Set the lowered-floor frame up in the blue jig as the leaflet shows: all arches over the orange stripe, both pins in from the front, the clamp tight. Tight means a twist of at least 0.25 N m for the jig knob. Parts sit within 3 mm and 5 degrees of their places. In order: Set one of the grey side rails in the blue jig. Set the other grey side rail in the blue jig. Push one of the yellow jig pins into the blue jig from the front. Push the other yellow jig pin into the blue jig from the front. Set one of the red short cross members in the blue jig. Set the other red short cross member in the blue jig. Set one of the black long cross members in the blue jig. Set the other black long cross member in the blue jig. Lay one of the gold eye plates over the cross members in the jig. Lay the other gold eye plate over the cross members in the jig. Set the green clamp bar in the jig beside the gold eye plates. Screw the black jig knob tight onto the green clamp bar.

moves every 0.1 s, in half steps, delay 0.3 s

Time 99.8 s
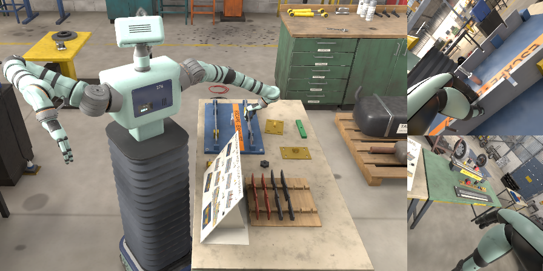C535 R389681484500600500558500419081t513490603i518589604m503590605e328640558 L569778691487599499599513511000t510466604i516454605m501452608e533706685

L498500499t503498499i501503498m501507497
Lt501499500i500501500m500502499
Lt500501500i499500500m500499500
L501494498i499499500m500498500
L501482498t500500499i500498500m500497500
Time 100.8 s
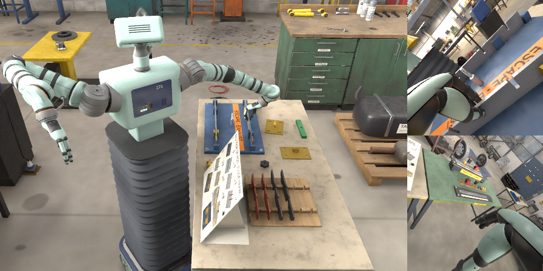C535 R389681483500600500558500418081t513490603i518589604m503590605e328640558 L569774691488599500599512511006t510469605i516452605m500450607e533703686

L495464535499530502500i501498500m502498499e494462513
L497480536499530502500
L496490533502528501500
L496496527502522501500t501500500
L496496520500518500500e492498507
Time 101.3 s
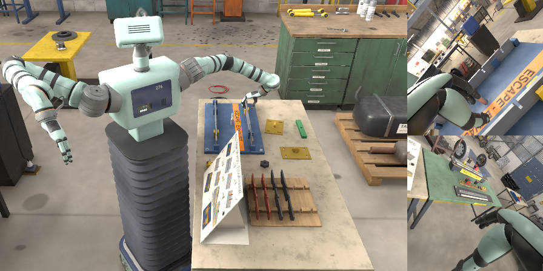C535 R388681483500600500558500418081t513490603i518589604m503590605e328640558 L568760696488599502599512495028t512480605i517440605m502440605e531689692

L496498515500514500500e496492505
L499498507
hold
L500496497
hold
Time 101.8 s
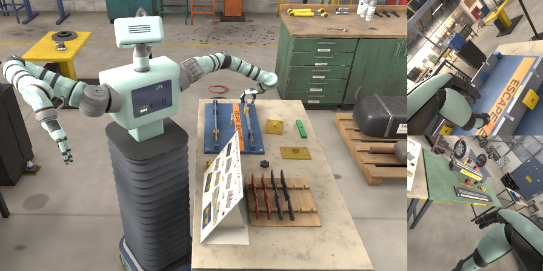C535 R389681484500600500558500418081t513490603i518589604m503590605e328640558 L567759705488599504595512472028t513481604i517440605m503440605e528689694

B499501500
B494503500
B484507500
B472513500
B462518500
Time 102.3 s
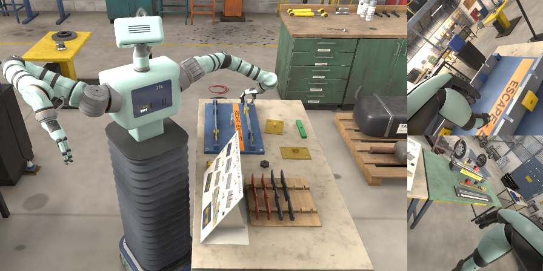C535 R389681484500600500558500418081t513490603i518589604m503590605e328640558 L567758706488599505595513472028t513481604i517440605m503440605e528688695

B454521500
B448524500
B444526500
B443526501
B445525501
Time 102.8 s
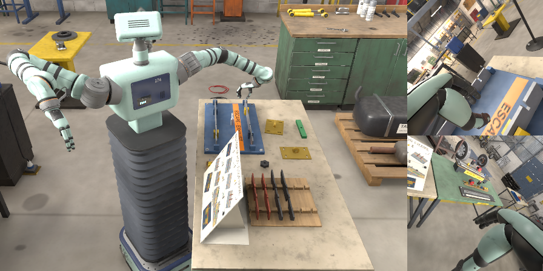C535 R385681505500600500558500418081t513490603i518589604m503590605e324640577 L562758727488599505595513472028t513481604i517440605m503440605e525688713

B450523500
B456520500
B465517500
B475512500
B487506500
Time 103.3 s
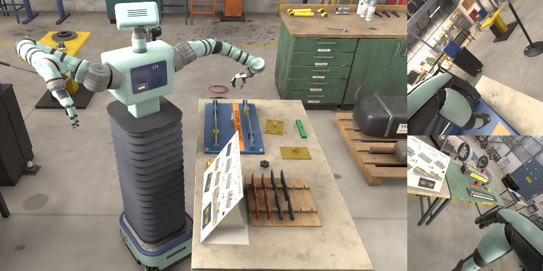C535 R379681538500600500558500419081t513490603i518589604m503590605e318640608 L556759760488599504595512472028t513481604i517440605m503440605e519688745

hold
hold
hold
hold
hold
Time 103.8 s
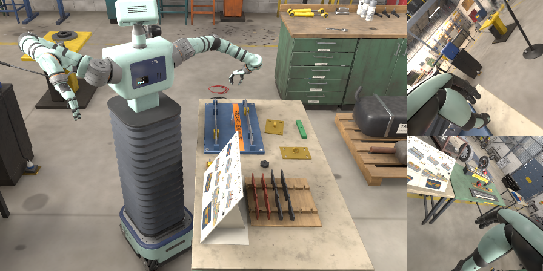C535 R377681547500600500558500419081t513490603i518589604m503590605e316640619 L555759769488599504595513472028t513481604i517440605m503440605e517688758

hold
hold
hold
hold
hold
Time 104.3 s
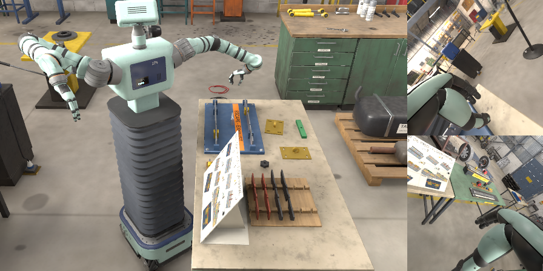C535 R377681547500600500558500419081t513490603i518589604m503590605e316640621 L555758769488599504595513472028t513481604i517440605m503440605e516688758

Lt500503501i500496501m500504498
Lt500512502i499486502m500514489
Lt500522500i497477500m501520475
Lt500525498i496477497m502518463
Lt500519497i496484497m501510473
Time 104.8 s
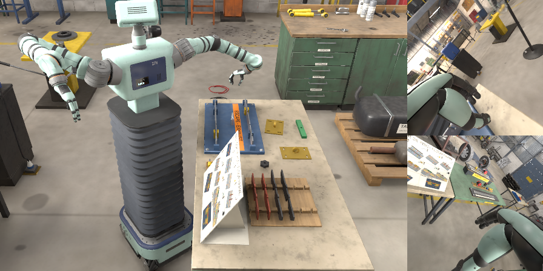C535 R377681546500600500558500419081t513490603i518589604m503590605e316640621 L555758768488599505595513472029t513482605i517439605m503441605e516688758

hold
Lm500501495
Lm500500496
hold
L498498493t500492501i500509501
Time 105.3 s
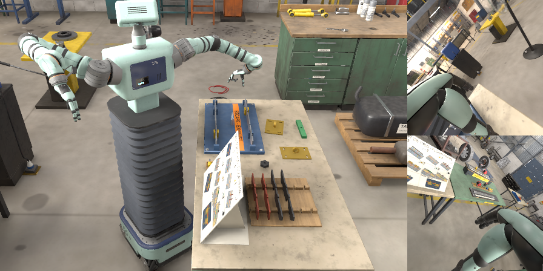C535 R377681547500600500558500419081t513490603i518589604m503590605e316640621 L555758769488599504595513472060t512510603i513411604m505464566e516688758

L495498478500498500500t500489498i500515494
L491498457t500486492i500516489
L489496434500496500500t500487487i500511487
L486496419t501490489i501509493
L483496407498496499500t501489493i501510497
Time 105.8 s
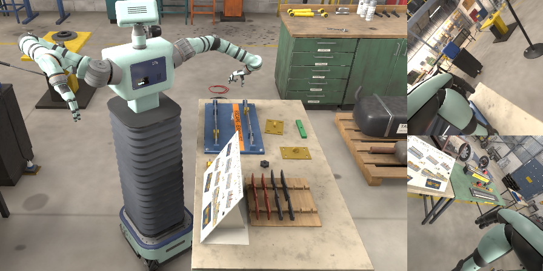C535 R377681547500600500558500419081t513490603i518589604m503590605e316640621 L554759767488599504595512472049t513504604i513420604m505464563e516688758

L483496397498494499500t500490497i501510499
L482496395499492502500t500489499i501511500
L482496395497494500500t501490500i501505500
L482496395497494500500i500505500
L482496395497494500500
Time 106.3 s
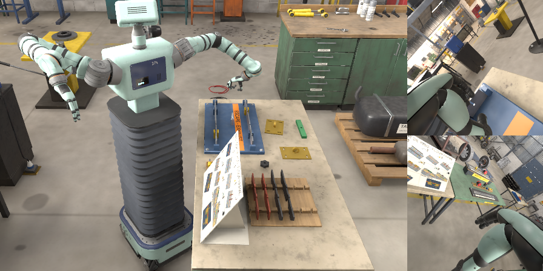C535 R377681547500600500558500419081t513490603i518589604m503590605e316640621 L550759742489599505596512476019t513484590i514440591m505464563e519683757

L483496394497494500500t500504499i501505498m500500499e530514473
L483496394497494500500t499506500i500501500
L482496395498492499500t500499500
L482496395498492499500t501493498i501506498
L482496395497494500500t500501500i500499500
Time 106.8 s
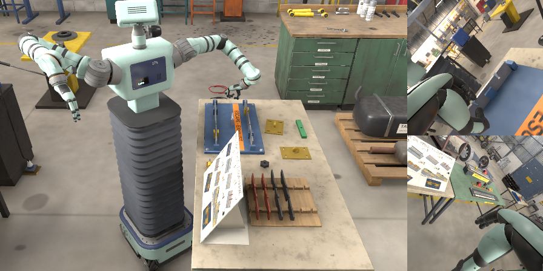C535 R377681547500600500558500419081t513490603i518589604m503590605e316640621 L545759716489599504597511480009t515476591i515446591m505464562e527684751

L482496395497494500500t500498500m500499501
L483496394497494500500t500500501i499497501
L483496394497494500500
L482496395498494499500
L482496395497494497500e520554434
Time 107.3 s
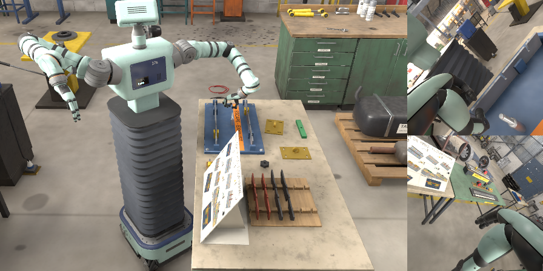C535 R377681546500600500558500419081t513490603i518589604m503590605e316640621 L539758685489599503598511487009t514476590i515447591m505464562e537691739

L482496395497494497500
L482496395498494499500
L482496395498494499500
L482496395497494500500
L482496395497494500500
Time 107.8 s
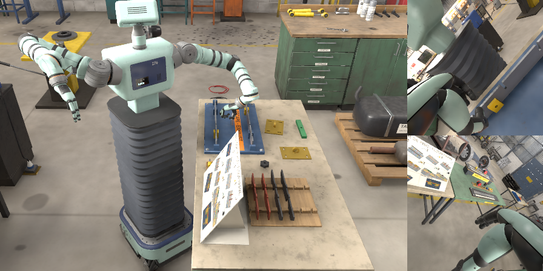C535 R377681546500600500558500419081t513490603i518589604m503590605e316640621 L534758656490600502599510491008t515475591i515446591m505463563e543704721

L482498395497494497500
L482502395497494497500
L482512401498494499500
L489538412
L495558427
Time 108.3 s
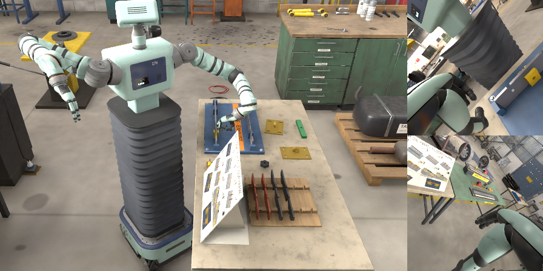C535 R377681546500600500558500419081t513490603i518589604m503590605e316640621 L529758628490600501599510496008t515475591i515446591m505463563e546712697

L498562442
L498554455
L499542466
L499530476
L499514489
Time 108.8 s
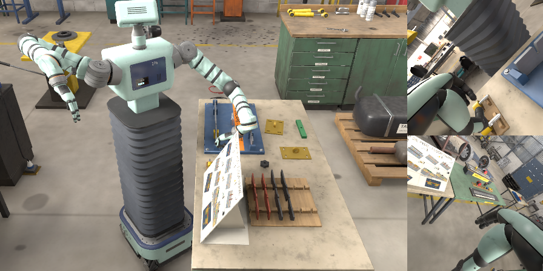C535 R377681546500600500558500419081t513490603i518589604m503590605e316640621 L527772607490599501599510498008t515475591i515446591m505463563e540719674

hold
hold
hold
hold
hold
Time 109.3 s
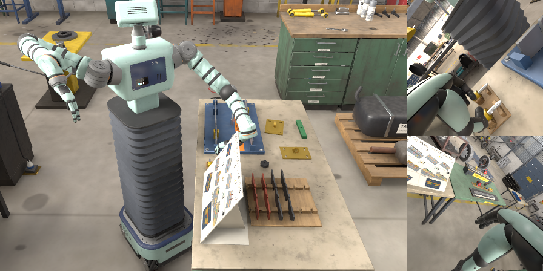C535 R377681546500600500558500419081t513490603i518589604m503590605e316640621 L527777602490600501600510498008t515475591i515446591m505463563e535722666

L502498504
L503500505
hold
hold
hold
hold
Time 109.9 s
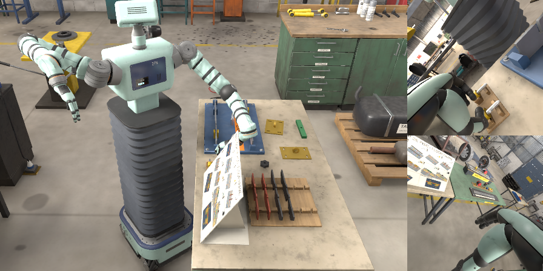C535 R377681546500600500558500419081t513490603i518589604m503590605e316640621 L527778603491600501600509499008t515475591i515446591m505463563e535722667

L499496502e512486502
Le523472500
Le524466499
Le521468496
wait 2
L496512502498500499500
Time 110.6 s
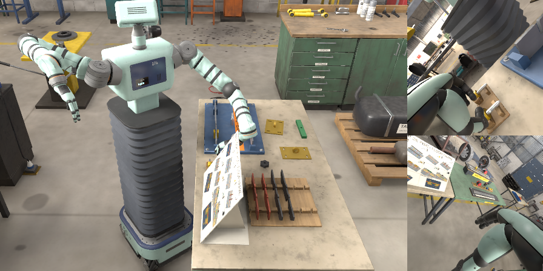C535 R377681546500600500558500419081t513490603i518589604m503590605e316640621 L527778603491600501600509498008t515475591i515446591m505463563e539717667

L494528501
L494536501
L494536501
L494528501
L496520502
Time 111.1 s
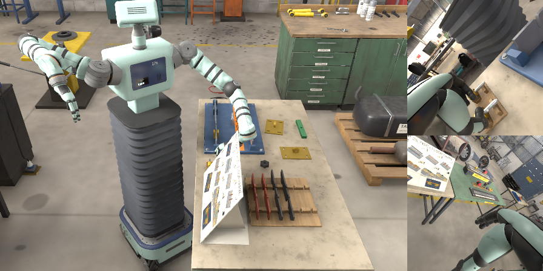C535 R377681546500600500558500419081t513490603i518589604m503590605e316640621 L527780603491600500600509499008t515475591i515446591m505463563e539716666

hold
L499500502
hold
hold
Lt500497500i500503500
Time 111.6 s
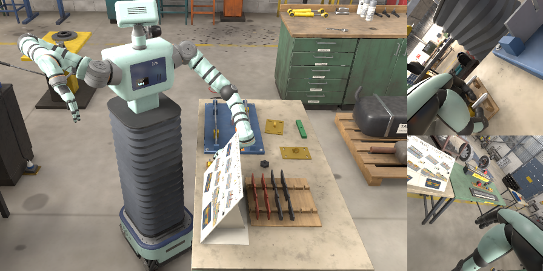C535 R377681546500600500558500419081t513490603i518589604m503590605e316640621 L526788602491600500600509499008t515475591i515446591m505463563e536720664

Lt500495500i501505500
hold
Li501505500
Lt500498500i500505500
Lt500498500i500505500
L500498503t500501499i500501499
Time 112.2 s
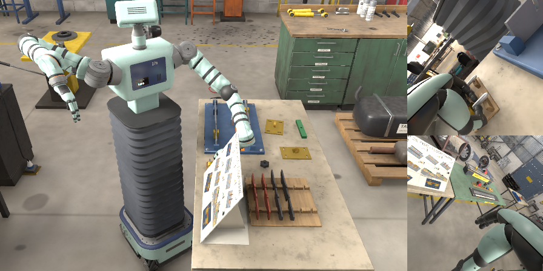C535 R377681546500600500558500419081t513490603i518589604m503590605e316640621 L526789602491600500600509499001t515471591i516451592m505463563e536720663

Lt501497497i501503497m500500498
Lt501494496i501506496m500500497
Lt501492496i501507496
Li501507497m500500497
hold
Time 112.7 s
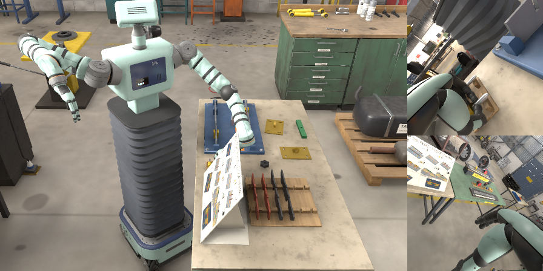C535 R377681546500600500558500419081t513490603i518589604m503590605e316640621 L526789602491600500600509499000t515471590i516453591m505463562e536720663

Lt501493497m500500497
Li502507496
Lm500500497
L500494503
L500486503
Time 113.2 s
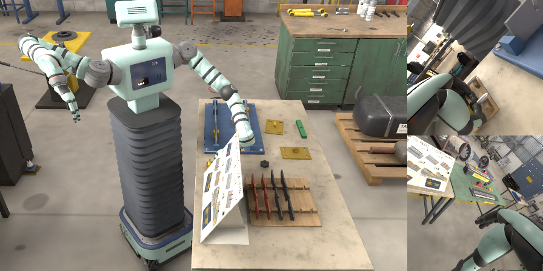C535 R377681546500600500558500419081t513490603i518589604m503590605e316640621 L526789602491600500600509499000t515469589i516455591m505463557e536720663

L501474506t500492497m500500498
L501464511
L502456517
L501446527
L501440537e533468545
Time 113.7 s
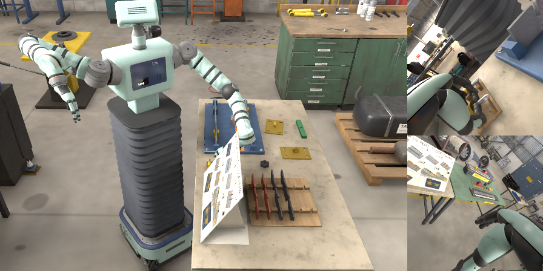C535 R377681546500600500558500419081t513490603i518589604m503590605e316640621 L526786603492600500600508499000t515469590i519455591m505463555e537719665

L503438551499504502500
L505440563499508502500t502493496i498507495m500499499
L510450580502516501500
L516462592502526501500
L520476596500534500500
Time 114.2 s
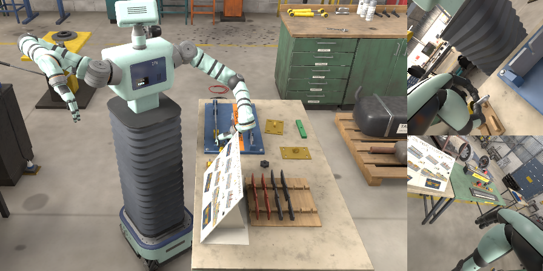C535 R377681546500600500558500419081t513490603i518589604m503590605e316640621 L526770613492600499600508497000t514469590i519455591m505463553e545712677

L523486593500536500500
L524494588500536500500
L525498587500538500500
L525498587500538500500
L525498584500538500500
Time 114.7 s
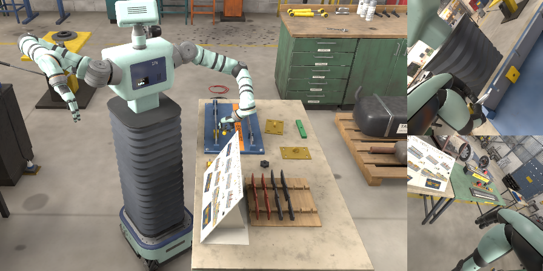C535 R377681546500600500558500419081t513490603i518589604m503590605e316640621 L531763637493600500595506470000t515469590i516454591m505462553e551702695

L525498584500538500500
L523498586498536499500
L523498586498536499500
L525498587500538500500
L526498585500538500500
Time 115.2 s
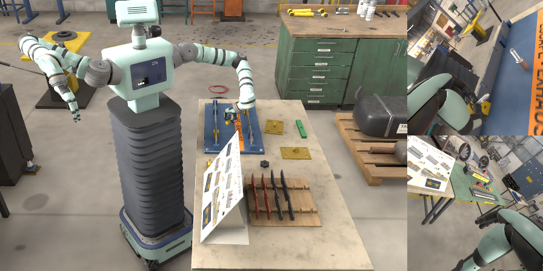C535 R377681546500600500558500419081t513490603i518589604m503590605e316640621 L538763661494600500579505439000t515469590i516454591m505462553e551695709

L525498584498536499500
L525498584498536499500
L523498586500538500500
L523496586500538500500
L523496583498536499500
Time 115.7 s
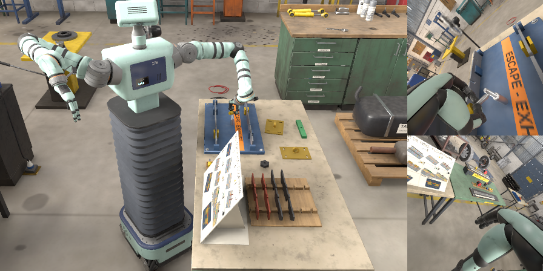C535 R377681546500600500558500419081t513490603i518589604m503590605e316640621 L545763684495600500553502415000t515469590i516454591m505462553e547686723

L523498583498536499500
L523500583499536502500
L524506581499536502500
L522518577497534500500
L514542553500522500500
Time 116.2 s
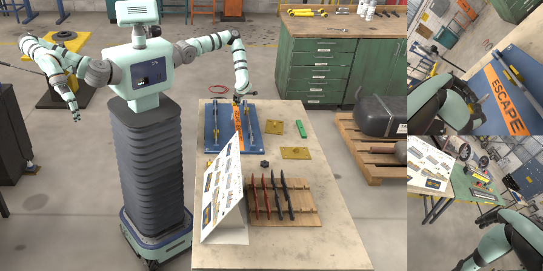C535 R377681546500600500558500419081t513490603i518589604m503590605e316640621 L552763708495600500520501402000t515469590i516454591m505462553e542671733

L508562525500510500500
L504564508
L500558500501502498500
L498544496
L498530496
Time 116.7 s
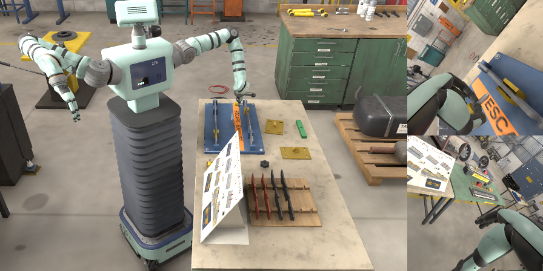C535 R377681546500600500558500419081t513490603i518589604m503590605e316640621 L556774723494600500499500400000t515469590i516454591m505462553e540669736

L500516497
hold
hold
hold
hold
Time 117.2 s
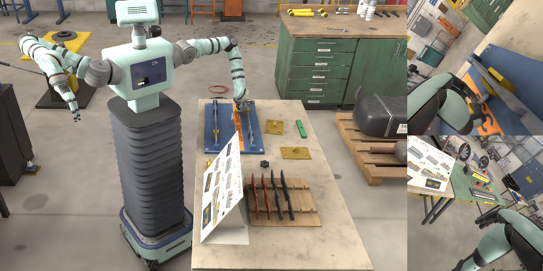C535 R377681546500600500558500419081t513490603i518589604m503590605e316640621 L556784723494600500498500400000t515469590i516454591m505462552e539682738

hold
L500496497
L498496496
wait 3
L500498500500498497500
L500498500499498494500
L501498498499500492500
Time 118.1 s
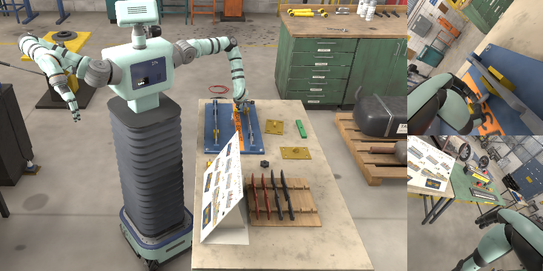C535 R377681546500600500558500419081t513490603i518589604m503590605e316640621 L556784722494600500498500400000t515469590i516454591m505462552e539682738

L500498497499500489500
L500496497500500487500
L501496498502500488500
L500498500500498490500
hold
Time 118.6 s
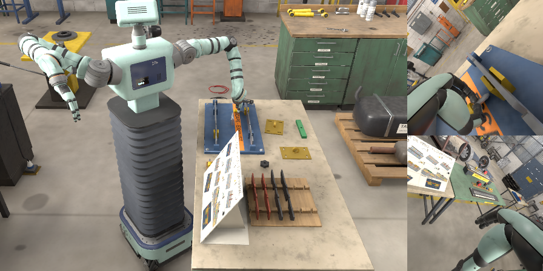C535 R377681546500600500558500419081t513490603i518589604m503590605e316640621 L556784722502600499499499400000t515469590i516454591m505462552e538682738

L501498498500500497500
hold
hold
hold
L503496500500502497500
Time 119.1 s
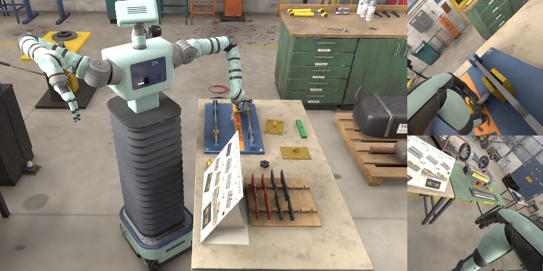C535 R377681546500600500558500419081t513490603i518589604m503590605e316640621 L557784722508600500499500400000t515469590i516454591m505462552e538682738

L506496499501504496500
L507496501501502496500
L511498499t501494497
L517498498
L521496499
L518496499
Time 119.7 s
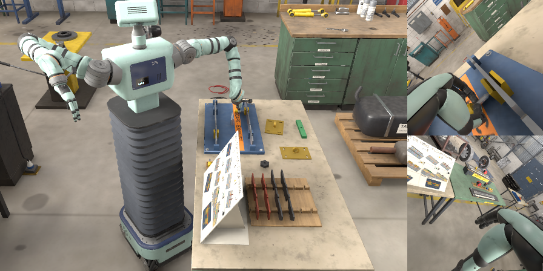C535 R377681546500600500558500419081t513490603i518589604m503590605e316640621 L558784722511599500498500400000t515469590i516454591m505462552e538682738

L516498500
L508498499
hold
hold
L501496498499500504500t501497499i501504498
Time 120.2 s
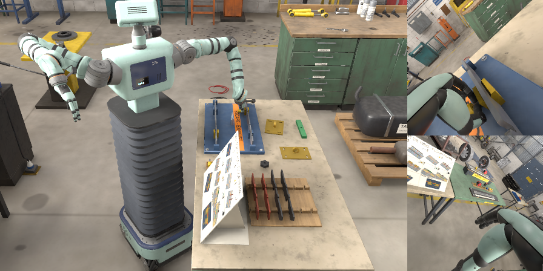C535 R377681546500600500558500419081t513490603i518589604m503590605e316640621 L563784722511599500498500400000t515469590i516454591m505462552e539683738

L501496498499500507500t500499500i500501500
L501496498501498508500t500501500i500499500
L501498498501498508500t500502500i500498500
L501498496500500510500t500502499i500498499
L501496496500500510500t500503500i500497500
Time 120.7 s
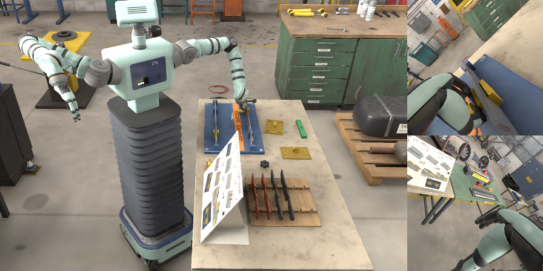C535 R377681546500600500558500419081t513490603i518589604m503590605e316640621 L563784722508600499498499400000t515470590i516454592m505462553e539683738

L498496499501500506500t499508501i498489500m500501504
L496498499t499509501i498487500m500502506
L484498500i498491499m500502506
L470496499i500497500m500500505
L457496499m500499504
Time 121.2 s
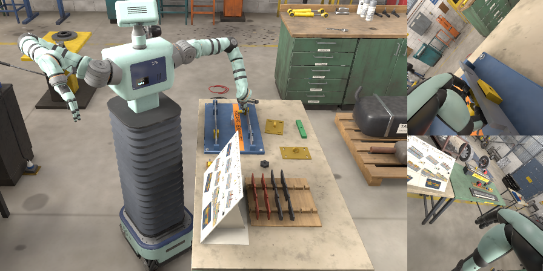C535 R377681546500600500558500419081t513490603i518589604m503590605e316640621 L563784721501600499499499400004t515473590i516451592m505462553e539683737

L452498499
L467498494m500500502
L486498486
L496498476
L501498473
